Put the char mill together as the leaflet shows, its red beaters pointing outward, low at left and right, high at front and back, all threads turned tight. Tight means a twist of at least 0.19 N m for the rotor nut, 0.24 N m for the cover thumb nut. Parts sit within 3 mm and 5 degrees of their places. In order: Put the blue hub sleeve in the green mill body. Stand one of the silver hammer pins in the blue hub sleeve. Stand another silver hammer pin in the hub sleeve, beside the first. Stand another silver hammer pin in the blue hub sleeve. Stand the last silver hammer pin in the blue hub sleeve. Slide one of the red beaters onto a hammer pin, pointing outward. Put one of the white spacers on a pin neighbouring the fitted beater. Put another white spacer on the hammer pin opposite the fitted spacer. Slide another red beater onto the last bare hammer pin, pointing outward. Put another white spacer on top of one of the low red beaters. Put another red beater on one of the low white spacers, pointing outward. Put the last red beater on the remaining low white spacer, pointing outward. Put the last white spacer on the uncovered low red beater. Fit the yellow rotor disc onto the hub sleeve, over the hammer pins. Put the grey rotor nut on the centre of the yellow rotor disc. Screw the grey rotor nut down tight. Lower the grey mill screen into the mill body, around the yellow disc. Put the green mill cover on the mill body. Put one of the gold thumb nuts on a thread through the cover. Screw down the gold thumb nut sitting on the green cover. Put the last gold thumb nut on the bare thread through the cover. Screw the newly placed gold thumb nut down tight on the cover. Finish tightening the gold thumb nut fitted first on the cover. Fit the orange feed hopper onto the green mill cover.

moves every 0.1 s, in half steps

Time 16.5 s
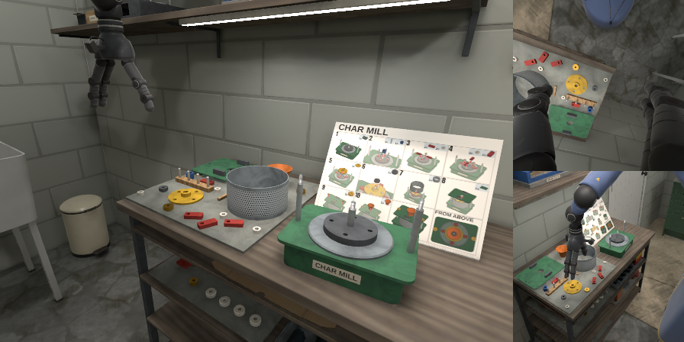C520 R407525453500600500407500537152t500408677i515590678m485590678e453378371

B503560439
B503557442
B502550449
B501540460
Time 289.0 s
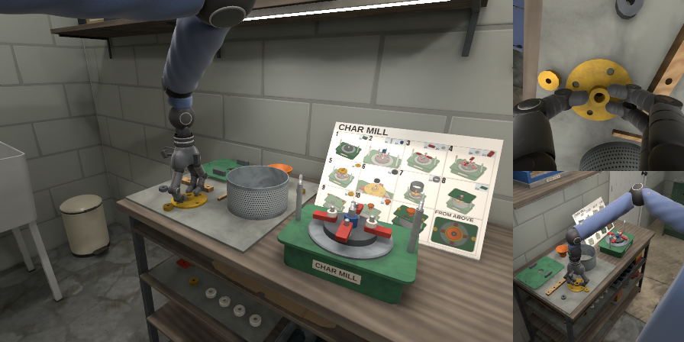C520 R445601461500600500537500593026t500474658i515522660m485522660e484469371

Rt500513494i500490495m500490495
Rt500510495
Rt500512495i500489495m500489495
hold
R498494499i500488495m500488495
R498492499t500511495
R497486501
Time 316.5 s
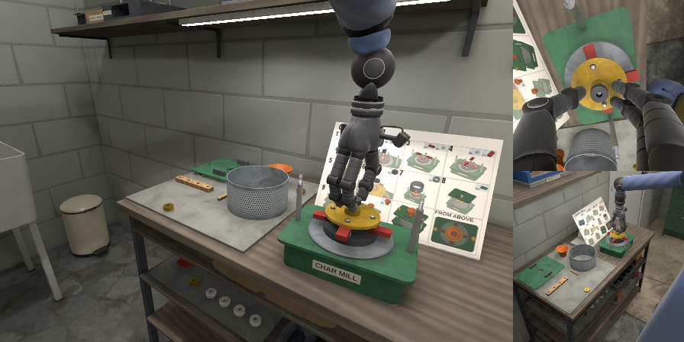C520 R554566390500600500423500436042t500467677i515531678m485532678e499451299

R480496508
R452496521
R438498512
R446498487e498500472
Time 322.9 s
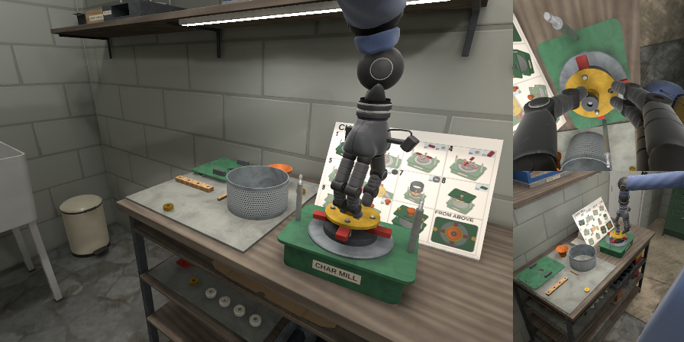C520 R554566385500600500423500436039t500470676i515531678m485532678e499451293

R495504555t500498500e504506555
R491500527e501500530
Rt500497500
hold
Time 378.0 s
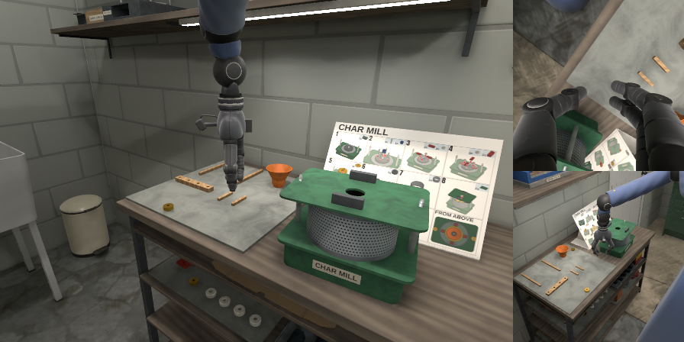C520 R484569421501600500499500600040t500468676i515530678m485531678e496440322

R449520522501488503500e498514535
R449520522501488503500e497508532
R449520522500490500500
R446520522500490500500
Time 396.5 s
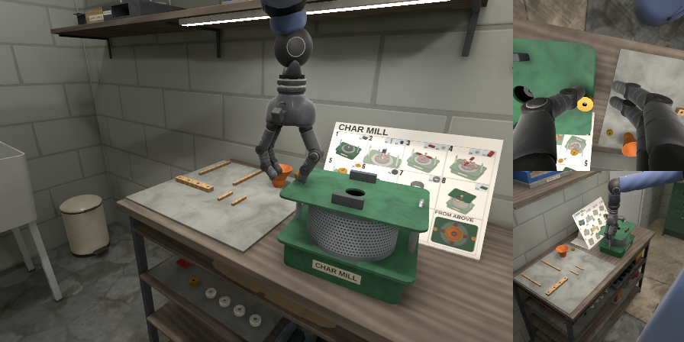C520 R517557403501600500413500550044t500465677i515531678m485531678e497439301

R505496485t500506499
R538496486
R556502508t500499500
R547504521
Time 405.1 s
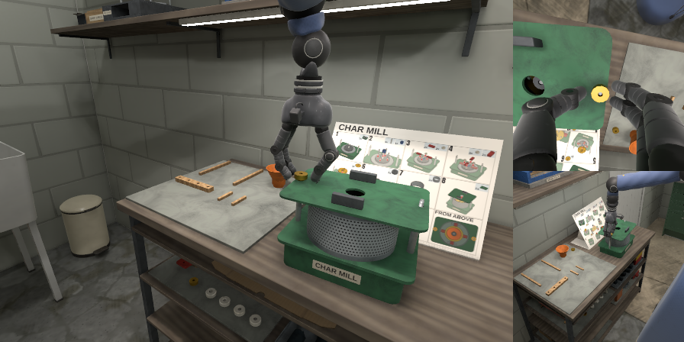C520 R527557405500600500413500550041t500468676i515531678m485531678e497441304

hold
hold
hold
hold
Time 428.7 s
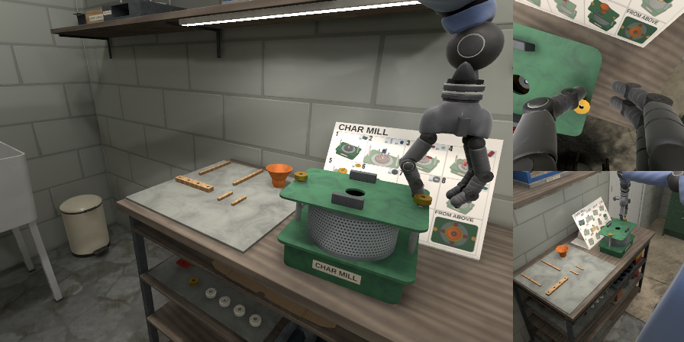C520 R589557378500600500595500469041t500468677i515532678m485531678e500456315

R448490488e502490447
R448492461t500500499e501494427
R470496438t500499500
R495500433t500499500
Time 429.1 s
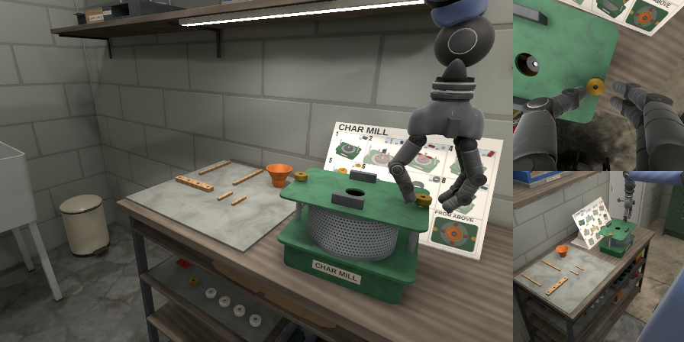C520 R581556369501600500595499469040t500469676i515532678m485531678e500453298

R523500453t500498501
R534500481
R511498510
R483496525
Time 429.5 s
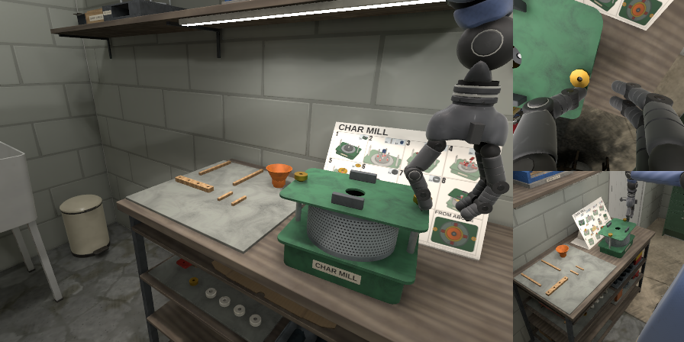C520 R586557366500600500595500469041t500468677i515532678m485531678e500454299

R475494537
R486494547
R506498550
R526500542
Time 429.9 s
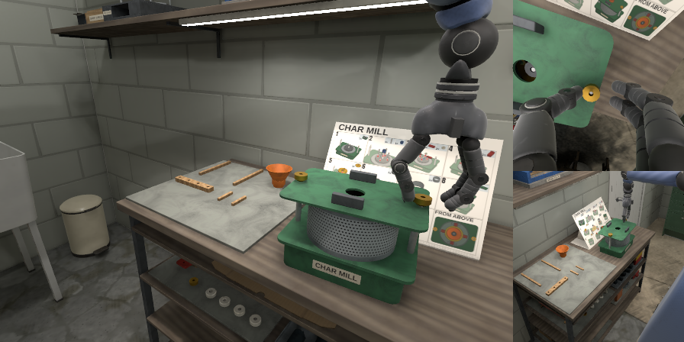C520 R584557375500600500595500469047t500462678i515532678m485531678e500454305

R537498525t500506499
R534496508t500507498
R502494505t500507498e499506529
R467492508t500506498e501496489
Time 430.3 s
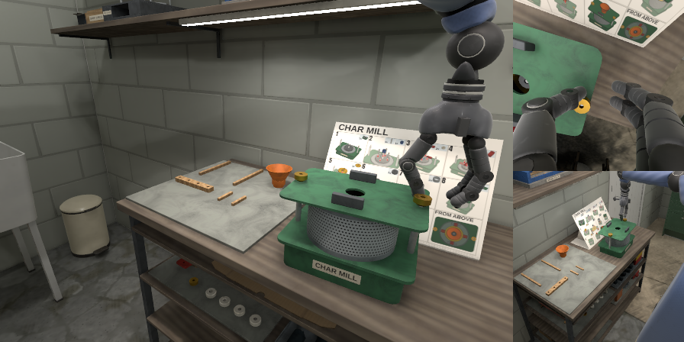C520 R589557378500600500595500469041t500468676i515532678m485531678e500456315

R448490488e502492447
R448494461t500501500e501496427
R470496438
R497500434
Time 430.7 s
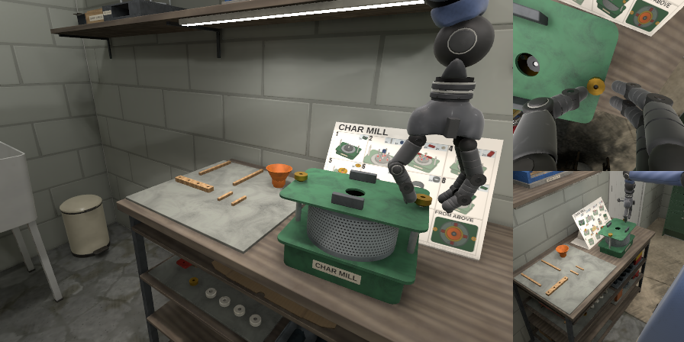C520 R581556369501600500595499469039t500470676i515532678m485531678e500453298

R525500454t500498501
R534500481t500497501
R511498510
R481496524
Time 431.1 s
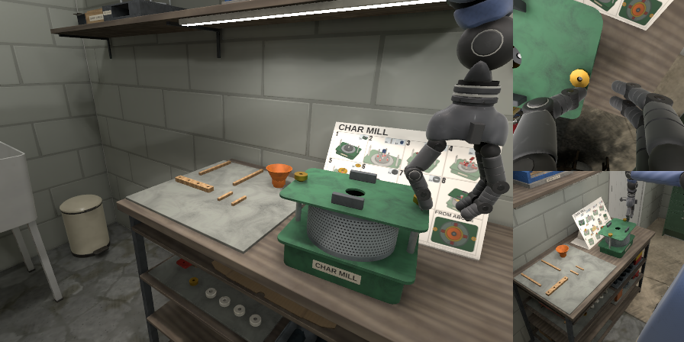C520 R586557366500600500595500469041t500468676i515532678m485531678e500454299

R475494537
R486496547
R507498548
R526498542e501510583
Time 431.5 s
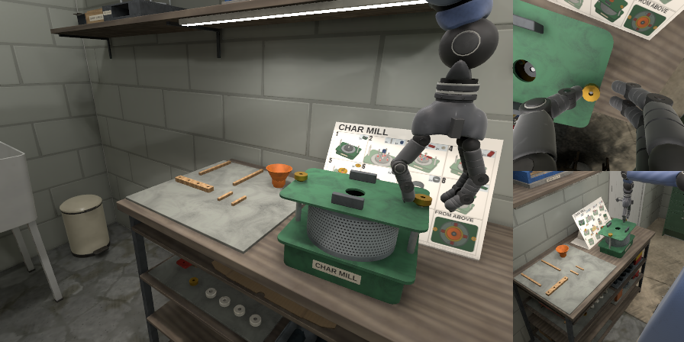C520 R585557374500600500595500469048t500461678i515532678m485531678e500455305

R537498525t500506499
R536496509t500507499
R504494506t500508499
R467492508t500507499
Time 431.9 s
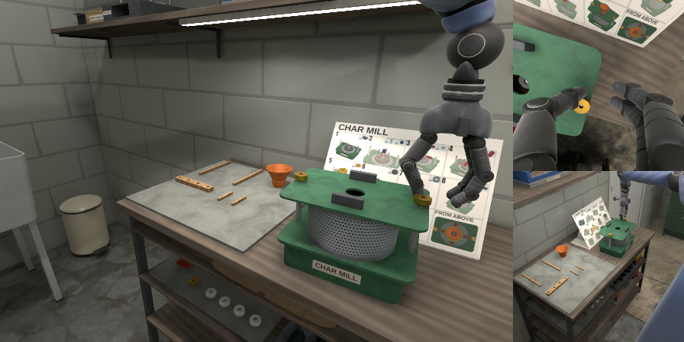C520 R589557378500600500595500469041t500468677i515532678m485531678e500455315

R446492487t500504499
R446494460t500500499
R470496438
R499498435t500499500e499504462
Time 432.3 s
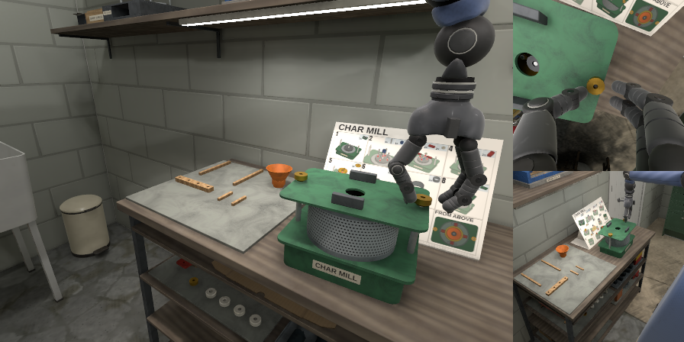C520 R581556369501600500595499469040t500469676i515532678m485531678e500454298

R524500456t500498501e501504507
R534500481
R511498510
R481496524
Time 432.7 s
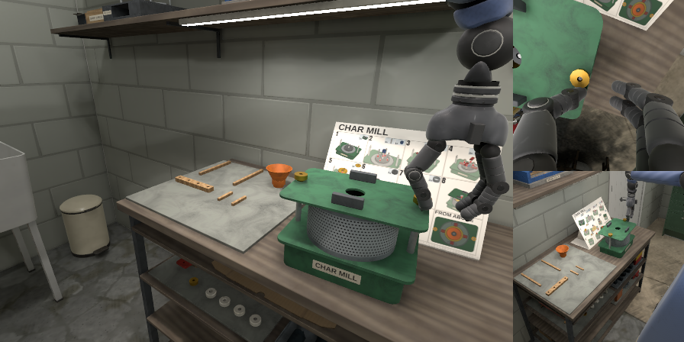C520 R586557366500600500595500469040t500469676i515532678m485531678e500454299

R475494537t500499500
R486494547t500498500
R506496550
R526498542
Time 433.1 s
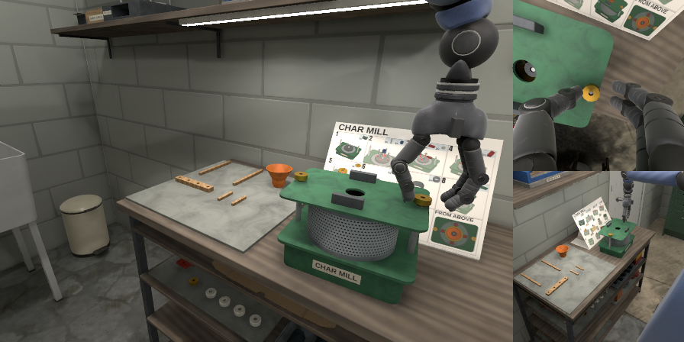C520 R585557375500600500595500470048t500462677i515532678m485531678e500454305

R537498525t500506499
R534496508t500507499
R502494505t500508499
R467492508t500507499
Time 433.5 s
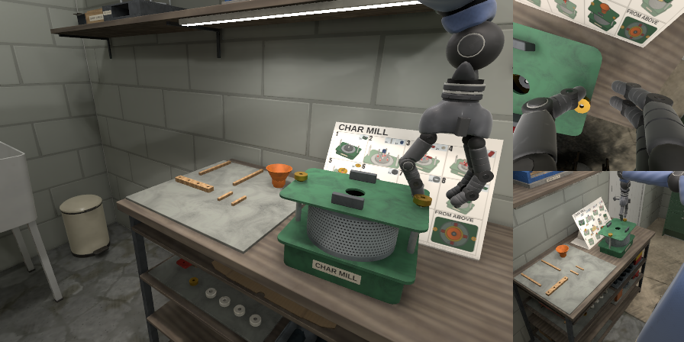C520 R589557378500600500595500469041t500468677i515532678m485531678e500456315

R445494488t500504499e502494443
R440500468e500488428
R462502472e498492459
R485500490t500499500
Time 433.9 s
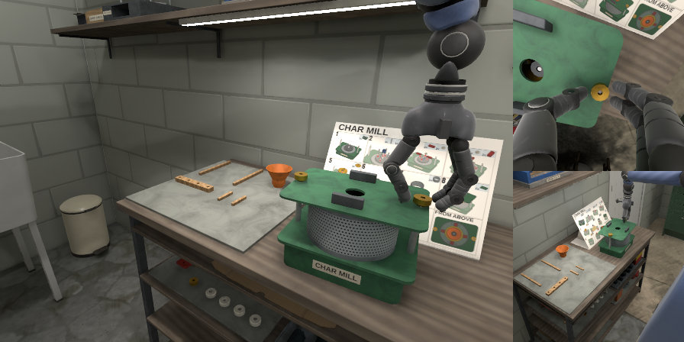C520 R580557374501600500595499469039t500470676i515532678m485531678e500452300

Rt500497501
hold
hold
hold
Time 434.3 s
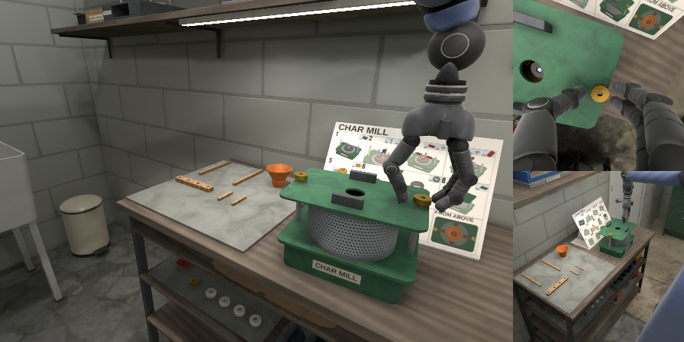C520 R580557374500600500595500469042t500468677i515532678m485531678e500452300

hold
hold
hold
hold
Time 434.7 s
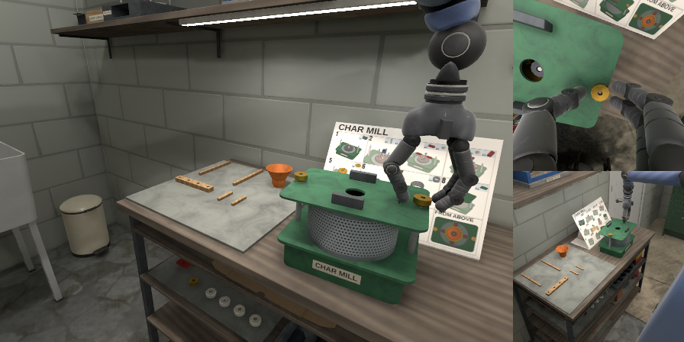C520 R580557374500600500595500469042t500468677i515532678m485531678e500452300

R497498501
hold
hold
hold
R502492470
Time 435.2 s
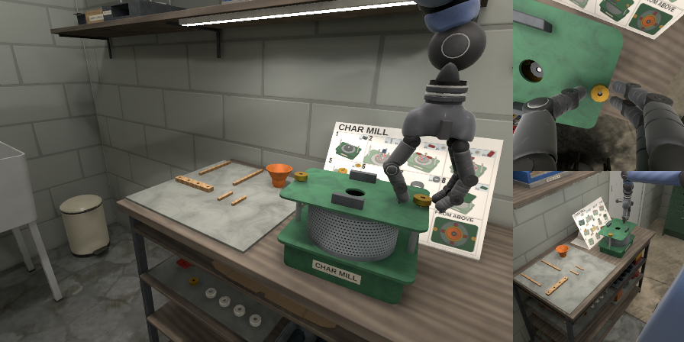C520 R580557374500600500595500469042t500468677i515532678m485531678e500452301

R511490443
R527492451
R535498479
R511500510
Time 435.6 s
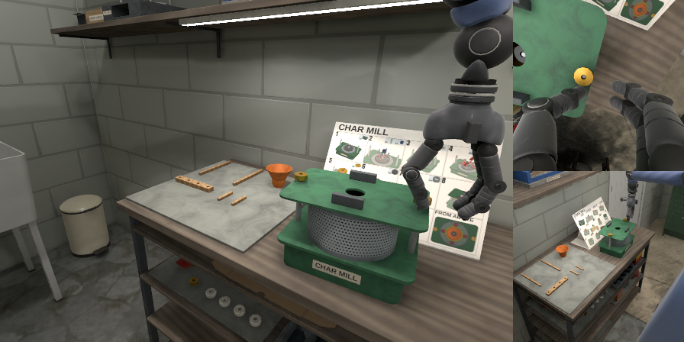C520 R586557365500600501595500469042t500468677i515532678m485531678e500453299

R482498527
R476494539
R487492549t500498500
R506494550e503508571
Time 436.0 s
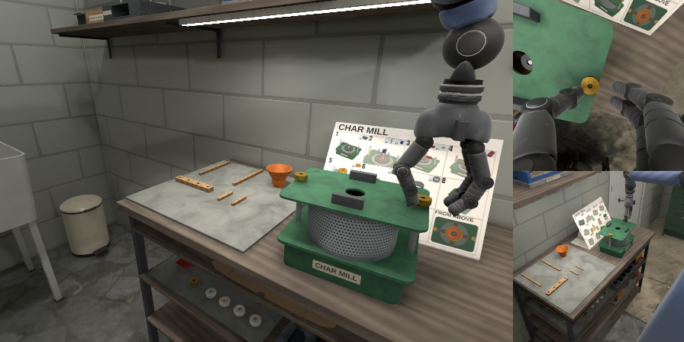C520 R583557371500600500595500469046t500463677i515532678m485531678e500453302

R525498539t500504499e501512579
R535498524t500506499e500518580
R533498510t500507499e498520571
R500492509t500506499
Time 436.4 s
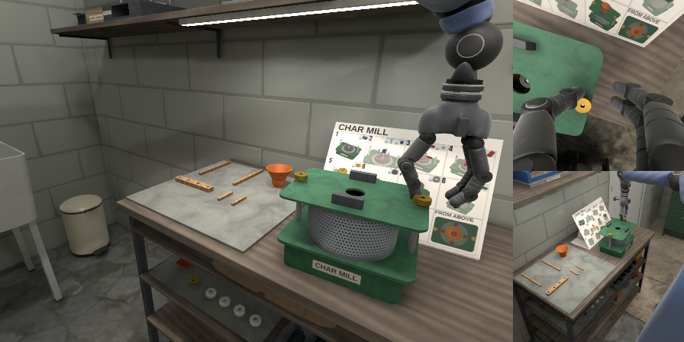C520 R590557378499600500595501469043t500466677i515532678m485531678e500455316

R464490509t500504499
R447490489
R447494463t500499500
R469498440t500498501
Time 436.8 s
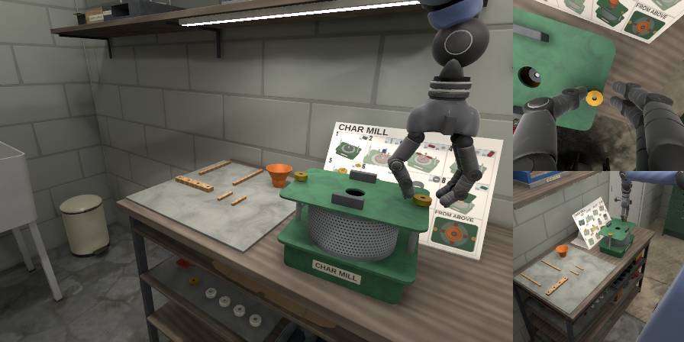C520 R582556375501600500595499469040t500469676i515532678m485531678e500452302

R499500435t500497501
R524500456t500498500
R534500481
R512498508e503504539
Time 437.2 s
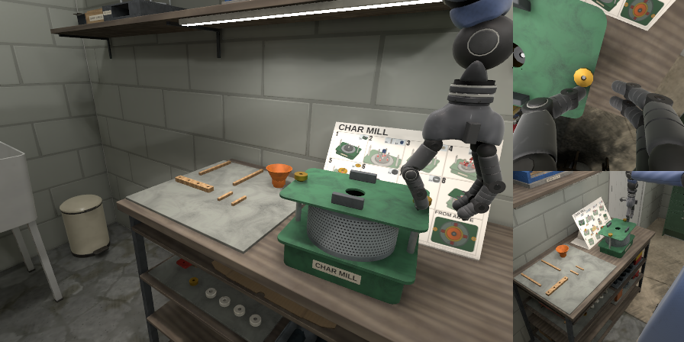C520 R586557365500600500595500469043t500466677i515532678m485531678e500454299

R481496524
R476494539t500501500
R488494547
R507496548
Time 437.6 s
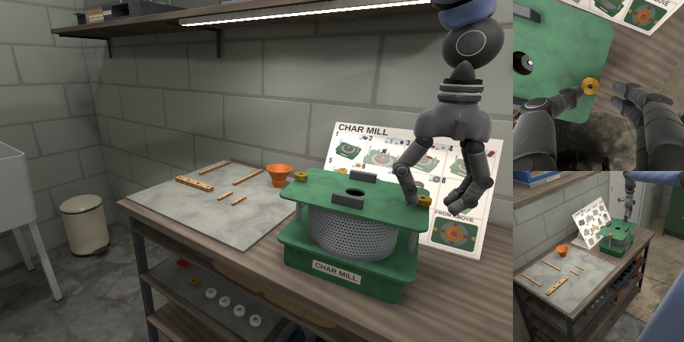C520 R583557371500600500595500469046t500463677i515532678m485531678e500453302

R525498539
R535498524t500506499
R533498510t500507499
R501494507t500506499
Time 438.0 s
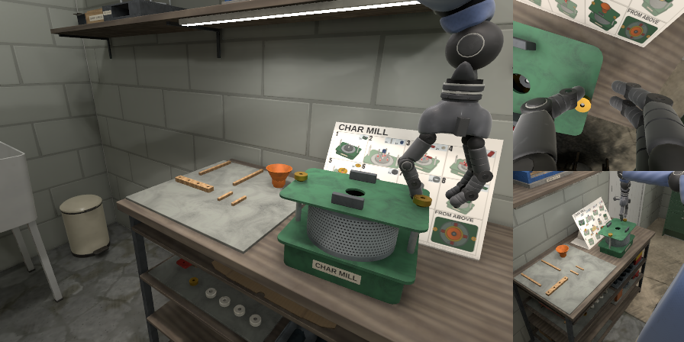C520 R590557378499600500595501469043t500466677i515532678m485531678e500455316

R464492509
R447490489t500501500e501490449
R448494461t500498500
R469496440
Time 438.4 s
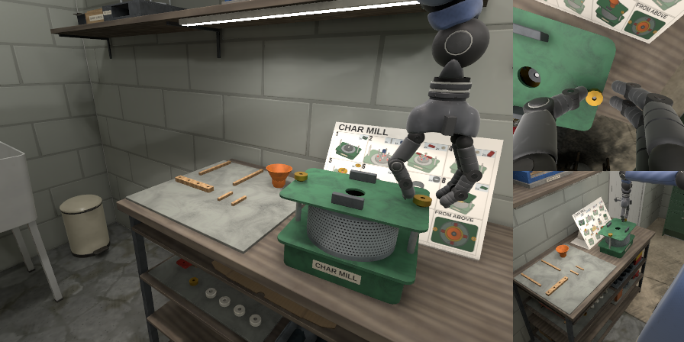C520 R582556375501600500595499469040t500469676i515532678m485531678e500452303

R496500436t500498500
R524500456
R536500482
R512498508
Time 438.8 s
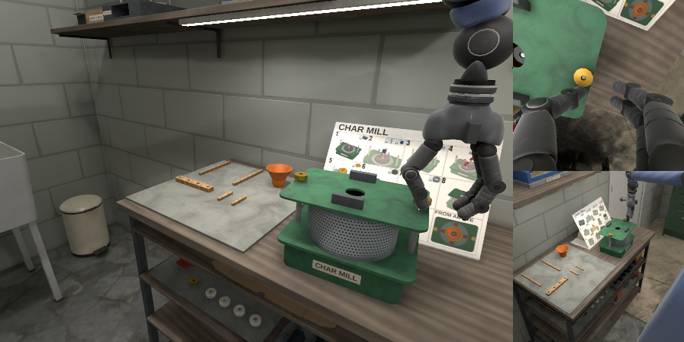C520 R586557365500600500595500469042t500467676i515532678m485531678e500454299

R481496524
R476494539
R487494549t500499501e502502550
R506496550
